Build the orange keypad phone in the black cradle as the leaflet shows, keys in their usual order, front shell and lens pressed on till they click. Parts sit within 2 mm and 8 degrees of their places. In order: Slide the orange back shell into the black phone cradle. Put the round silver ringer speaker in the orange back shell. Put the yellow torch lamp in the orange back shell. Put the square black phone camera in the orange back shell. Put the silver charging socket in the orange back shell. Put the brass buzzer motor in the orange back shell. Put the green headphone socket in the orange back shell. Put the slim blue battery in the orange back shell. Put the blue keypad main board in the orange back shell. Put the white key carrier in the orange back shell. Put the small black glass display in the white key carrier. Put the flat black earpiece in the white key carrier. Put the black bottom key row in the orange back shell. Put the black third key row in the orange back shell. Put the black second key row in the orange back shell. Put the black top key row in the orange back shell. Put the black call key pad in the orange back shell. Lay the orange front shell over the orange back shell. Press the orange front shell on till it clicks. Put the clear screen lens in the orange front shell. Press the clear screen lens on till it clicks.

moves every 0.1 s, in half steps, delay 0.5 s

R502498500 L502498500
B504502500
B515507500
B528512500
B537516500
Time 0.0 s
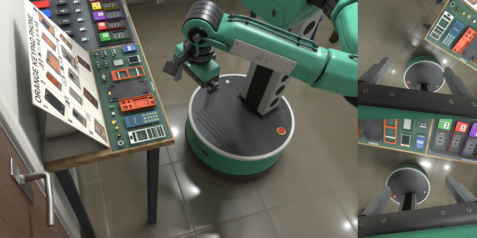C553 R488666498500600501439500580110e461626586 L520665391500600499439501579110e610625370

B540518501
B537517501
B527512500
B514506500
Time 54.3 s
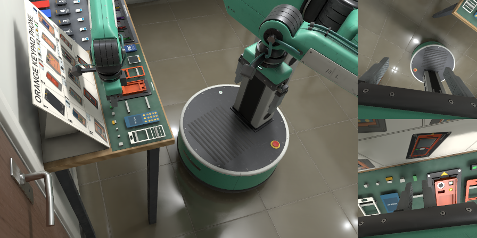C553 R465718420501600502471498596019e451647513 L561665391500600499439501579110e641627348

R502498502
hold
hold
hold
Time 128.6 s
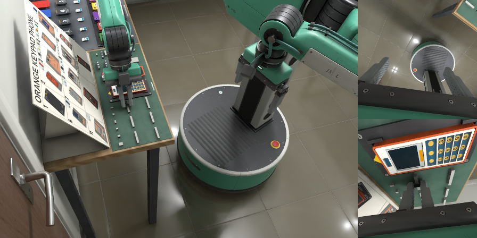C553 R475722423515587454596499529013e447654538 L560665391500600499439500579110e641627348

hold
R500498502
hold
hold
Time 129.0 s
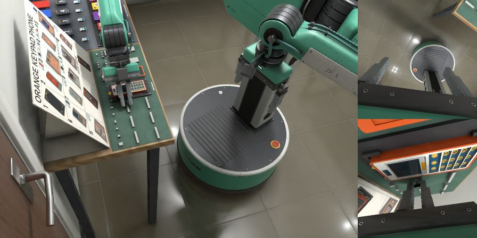C553 R474721423520575437596499529013e448660548 L560665391500600499439500579110e641627348

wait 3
R504498501
hold
R502498500
hold
hold
R502500502
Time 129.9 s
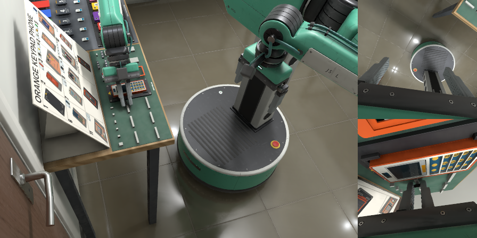C553 R474721423521573435596498529013e448661549 L560665391500600499439501579110e641627348

hold
R502500500
R500500500500500500512
hold
R502498502
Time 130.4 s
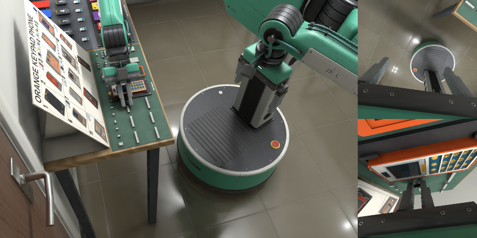C553 R475721423521573435596498529013e448661549 L560665391500600499439501579110e641627348

hold
hold
hold
hold
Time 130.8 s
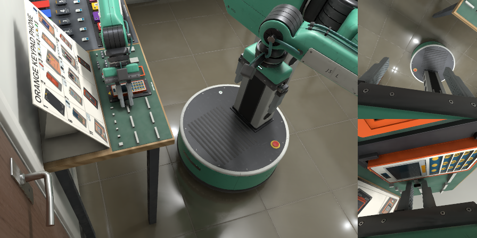C553 R474722423521573435596498529025e448661549 L560665391500600499439501579110e641627348

R502498502508500503500
R502500502517500507500e493474468
R502500500527500508500
R502498500533500509500
R500496502535500510500
R499498504535500512500
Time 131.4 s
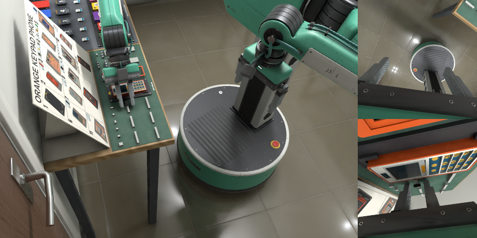C553 R475722423521573435596498529025e448661549 L560665391500600499439501579110e641627348

R501500504535500512500
R502498502535500512500
R500498502533500509500
R500500502533500509500
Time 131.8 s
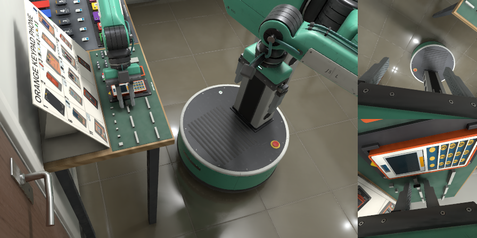C553 R475722423517583446596499529025e447655540 L560665391500600499439501579110e641627348

R502500502535500510500
R502498502535500512500
R500496502533498511500
R502498502533500511500
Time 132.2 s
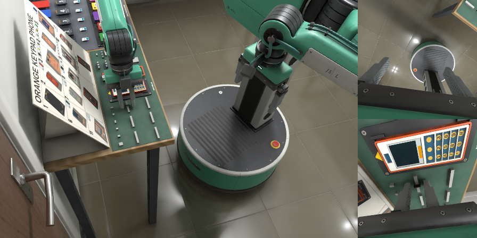C553 R475722423509596472596499529025e448648527 L560665391500600499439501579110e641627348

R499498504535500512500
R502498502535500512500
R502498502533500509500
R502498502533500509500
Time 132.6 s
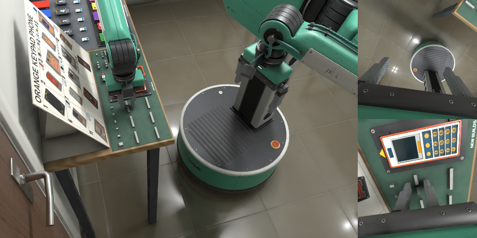C553 R475722423502600497596499529025e451644512 L561665391500600499439501579110e641627348

R499498504533500511500
R499498504533500511500
R499500504535500512500
R502498502533498511500
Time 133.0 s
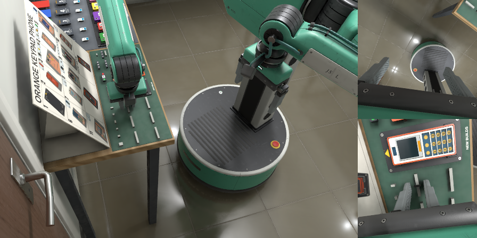C553 R475722423494597523596499529025e457641498 L561665391500600499439501579110e641627348

R502496502527498508500
R502496502521500507500
hold
R499500504504500503500
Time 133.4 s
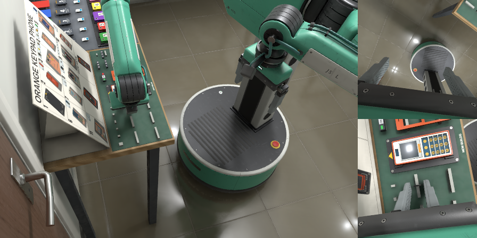C553 R475722423487588546596499529025e465642485 L561665391500600499439501579110e640627348

R499498504
hold
hold
hold
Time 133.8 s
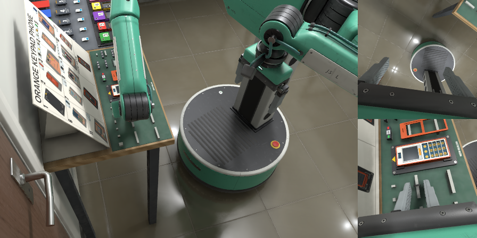C553 R476722423482575563596499529025e474645475 L561665391500600499439500579110e640627348

hold
hold
R497500504
hold
hold
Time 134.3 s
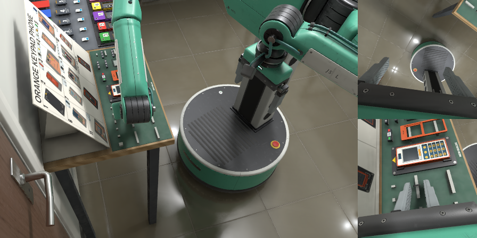C553 R476722423481574564596499529025e475646474 L561665391500600499439500579110e640627348

hold
R501498504500500500486
R500498502
R500498502
R502500502498500500500
R502498502490500496500
R500496502481500493500
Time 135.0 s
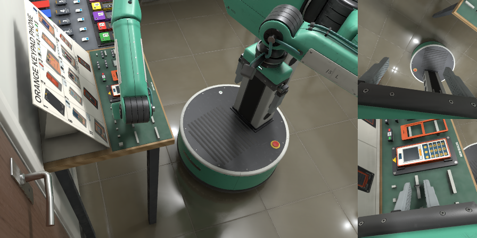C553 R475722423481574564596499529025e475646474 L561665391500600499439500579110e640627348

R499496504473500492500
R499496504467500491500e459478550 Le498500500
R500498502463500488500
R502498500463500488500
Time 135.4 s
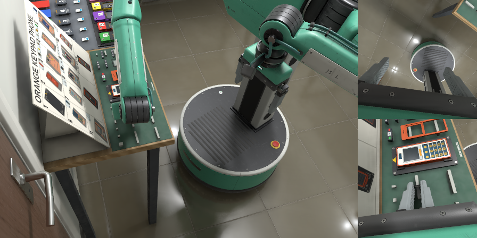C553 R475723423481574564596499529013e475646474 L561665391500600499439500579110e640627348

R502500502463500488500
R500498502463500488500
R500498502463500488500
R502498502465502488500
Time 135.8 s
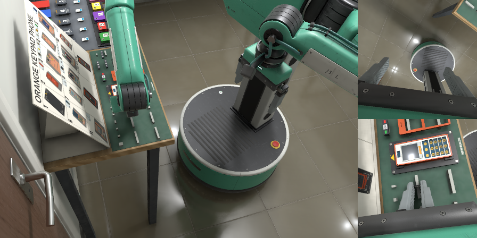C553 R475722423485586550596499529013e467642483 L560665391500600499439500579110e640627348

R502500502469502491500
R500500502477500492500
R502500502487500496500
hold
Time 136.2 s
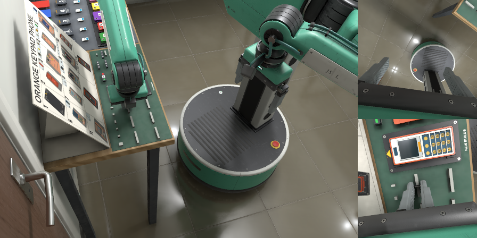C553 R475722423493597525596499530013e458640497 L561665391500600499439500579110e641627348

hold
R500498502500500500510
hold
R500498502
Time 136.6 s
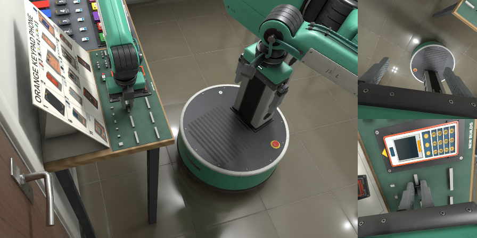C553 R475722423500600503596499529013e452642509 L561665391500600499439500579110e641627348

hold
hold
hold
hold
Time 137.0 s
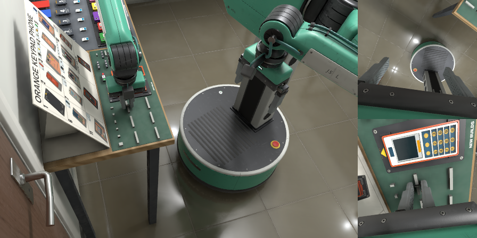C553 R475722423501600500596499529015e452643511 L561665391500600499439500579110e641627348

hold
R499500506500494500500
R499502508500490500500
R501500508500492500500
R501498504
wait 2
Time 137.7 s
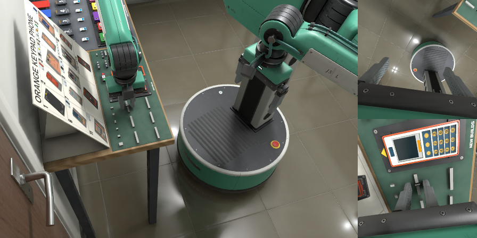C553 R475722423501600500596499529023e452643511 L561665391500600499439500579110e641627348

hold
hold
hold
hold
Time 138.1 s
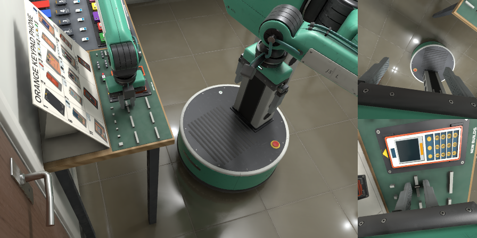C553 R475723424501600500594499534023e452643511 L561665391500600499439500579110e641627348

hold
hold
R500498500
R500498500500500500488
hold
R502498502
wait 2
R500500502
R500502502
hold
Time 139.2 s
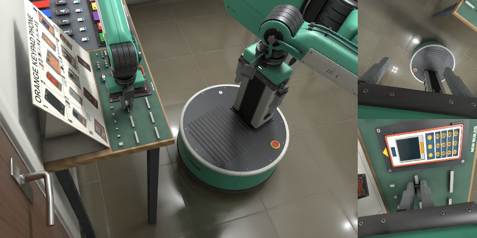C553 R475723423501600501594499534013e452643511 L561665391500600499439500579110e641627348

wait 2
R501494504
R501488504
R500480502
R500480502
R500484502500492500500
R499488504500484500500
R497490508500474500500
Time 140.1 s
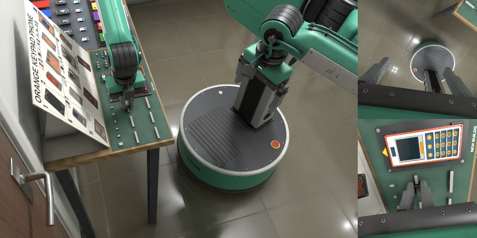C553 R475722424501600501594499534013e452643511 L561665391500600499439500579110e641627348

R494492513500468500500
R492494515500464500500
R489496516500462500500
R487496516500462500500
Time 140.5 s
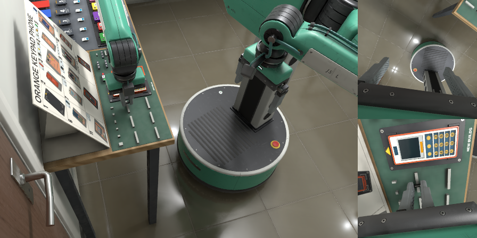C553 R475719424501600501593499536013e452641511 L561665391500600499439500579110e641627348

R487498516500464500500
R489498516500464500500
R489498516500462500500
R489498516500462500500
